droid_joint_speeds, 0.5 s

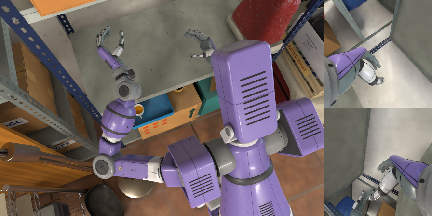R joints 57 13 -17 123 -127 16 -108, 558 -14 950, 15 88 44, 94 -27 21, 84, tips 15 -3 124, 21 97 126, 4 96 125, -12 97 122. L joints 84 59 -22 124 2 -51 144, 646 265 1048, 82 -55 14, -52 -83 -21, 31, tips 15 -23 124, 21 -69 126, 4 -70 125, -12 -70 122. Torso joints 174. Camera 69 298 1702, 34 -12 -93, -37 -93 -1

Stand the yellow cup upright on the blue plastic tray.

[0.15, 0.26, -0.83, -0.20, 0.27, -1.06, 0.21, 0.12, 0.000, 0.000, 0.000, 0.000, 0.000, 0.000, 0.000, 0.000, 0.000, 0.000, 0.000, 0.000, -0.74, -0.53, 0.25, 0.06, -1.25, 0.20, 0.16, 0.71, 0.001, -0.001, 0.000, 0.000, 0.000, 0.000, 0.000, 0.001, 0.000, 0.000, 0.000, 0.000, -0.002]
